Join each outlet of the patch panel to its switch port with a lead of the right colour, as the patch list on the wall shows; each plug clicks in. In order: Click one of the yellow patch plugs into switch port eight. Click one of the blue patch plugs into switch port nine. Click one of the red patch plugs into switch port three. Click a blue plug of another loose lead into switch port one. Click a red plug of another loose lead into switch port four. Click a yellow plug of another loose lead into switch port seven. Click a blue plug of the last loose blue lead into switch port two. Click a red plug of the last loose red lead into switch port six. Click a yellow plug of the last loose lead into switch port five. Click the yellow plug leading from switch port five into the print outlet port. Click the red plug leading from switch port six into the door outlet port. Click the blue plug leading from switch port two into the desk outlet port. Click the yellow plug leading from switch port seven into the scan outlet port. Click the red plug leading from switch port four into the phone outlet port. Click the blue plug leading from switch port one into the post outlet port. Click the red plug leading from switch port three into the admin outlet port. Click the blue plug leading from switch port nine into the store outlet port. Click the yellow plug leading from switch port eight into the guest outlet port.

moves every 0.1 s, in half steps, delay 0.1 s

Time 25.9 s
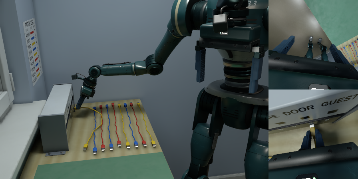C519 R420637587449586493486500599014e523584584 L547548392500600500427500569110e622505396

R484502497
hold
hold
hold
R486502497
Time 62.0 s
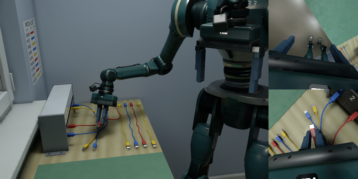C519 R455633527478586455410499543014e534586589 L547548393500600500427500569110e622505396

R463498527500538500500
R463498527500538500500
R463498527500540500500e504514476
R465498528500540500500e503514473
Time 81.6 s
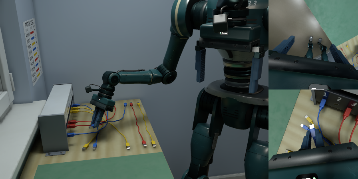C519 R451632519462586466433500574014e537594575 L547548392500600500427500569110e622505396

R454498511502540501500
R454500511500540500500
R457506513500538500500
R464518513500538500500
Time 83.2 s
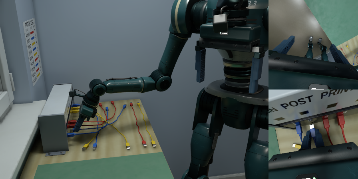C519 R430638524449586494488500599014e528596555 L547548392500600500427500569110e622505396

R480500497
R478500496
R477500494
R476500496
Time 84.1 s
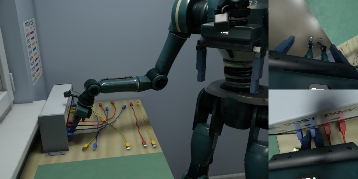C519 R425638524450587494488499599014e523594553 L548548393499600500427500569110e622505396

R503500499
R504500499
hold
hold
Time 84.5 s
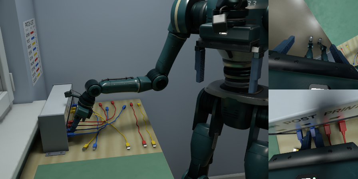C519 R425639524449586494488500599014e524594554 L547549392500600500427500569110e622505396

R503498499500498500510
hold
hold
hold
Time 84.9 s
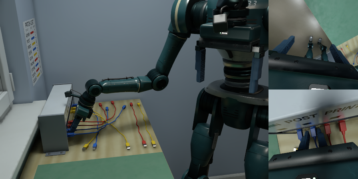C519 R425638524449586494487500599024e524594554 L547548392500600500427500569110e622505396

R511490506500504500500
R529470519500508500500
R545466541500518500500
R550478564500530500500
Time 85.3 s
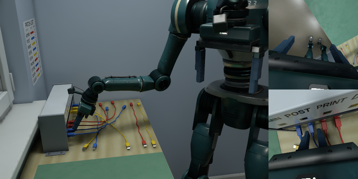C519 R429634527448585496491500600024e527595555 L547549392500600500427500569110e622505396

R551492579501536498500
R551498584501538498500
R551502584500540500500
R551504584500540500500
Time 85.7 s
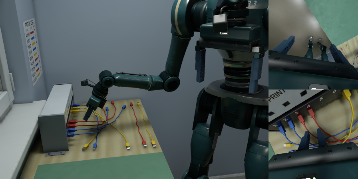C519 R441632543450586509518500598024e538598559 L547548392500600500427500569110e622505396

R551506584500538500500
R551506584500538500500
R551506584500540500500
R554506582501540498500
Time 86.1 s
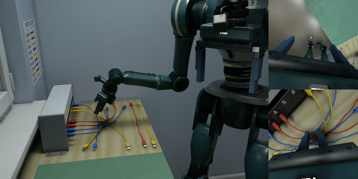C519 R452633561454586522545501589024e550599561 L547548393500600500427500569110e622505396

R554506582501538498500
R552506582500538500500
R552506582500538500500
R554506582500538500500
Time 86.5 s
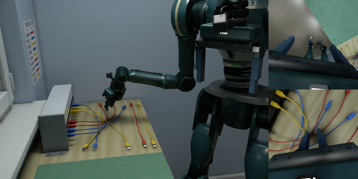C519 R462635577461586533566501575024e558599561 L547548392500600500427500569110e622505396

R554506581502540501500
R554506581503540499500
R552506580501538498500
R554506581500538500500
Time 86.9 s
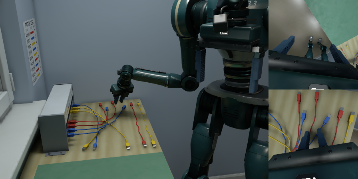C519 R475636597474586544587501550024e563599561 L547548392500600500427500569110e622505396

R555506579500538500500
R554506576500538500500
R546504567500534500500
R535502552500524500500
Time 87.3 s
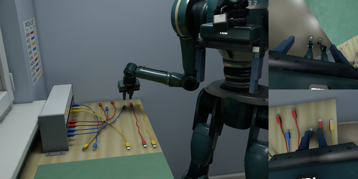C519 R486638614487587548597502523024e565599562 L547548392500600500427500569110e622505396

R521502531501514498500e500498513
R509502512
R501500503500502500500
hold
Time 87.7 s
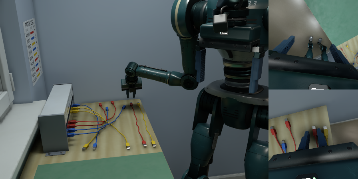C519 R490638619492587549599501514024e565598564 L547548392500600500427500569110e622505396

hold
R502526501
R502552501500502500500
R502556501
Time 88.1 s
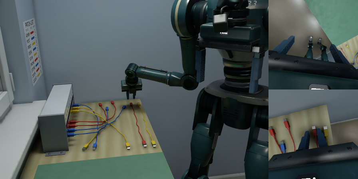C519 R490642620492587549599501514024e565598563 L547548392500600500427500569110e622505396

R500544500
R500528500
R501514498
R500506500
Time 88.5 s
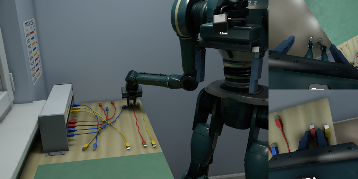C519 R490650620492587549599501513024e564599562 L547548392500600500427500569110e622505396

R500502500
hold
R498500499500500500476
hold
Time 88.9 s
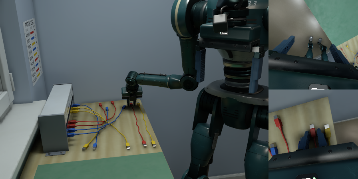C519 R490650620492587549599502513023e564599562 L547548392500600500427500569110e622505396

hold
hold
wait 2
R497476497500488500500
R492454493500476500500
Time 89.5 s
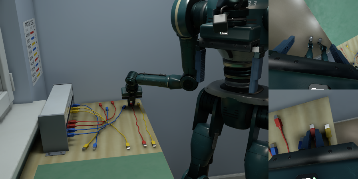C519 R490650620492587549599502513014e564599562 L547548392500600500427500569110e622505396

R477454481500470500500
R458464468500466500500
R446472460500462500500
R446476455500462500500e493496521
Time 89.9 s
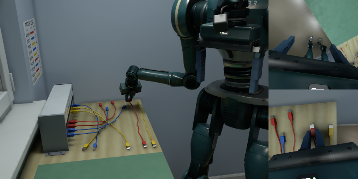C519 R485641616482587547594502533015e567598565 L547548392500600500427500569110e622505396

R444478453500462500500e488496521
R444478453500462500500e483496519
R444480453500464500500e481498519
R443482450500464500500
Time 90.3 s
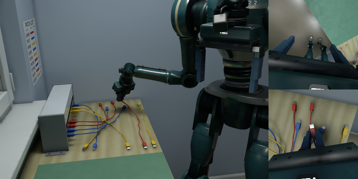C519 R473636606470586540581501559014e564597569 L547548393500600500427500569110e622505396

R443486450498462499500
R443490452497462501500
R443494452499462502500
R441496452500462500500
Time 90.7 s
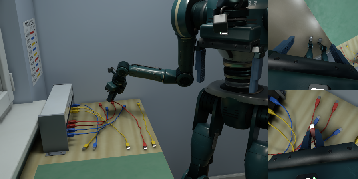C519 R461633595460586530562501579014e558597573 L547549392500600500427500569110e622505396

R441496452500462500500
R441496452499462502500
R441496450500462500500
R441496450500464500500
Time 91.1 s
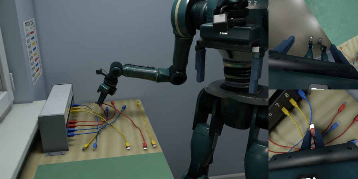C519 R448632584453586518537501593014e550595576 L547548392500600500427500569110e622505396

R443498450500464500500
R445500451499462502500
R448508454499462502500
R454520461500464500500
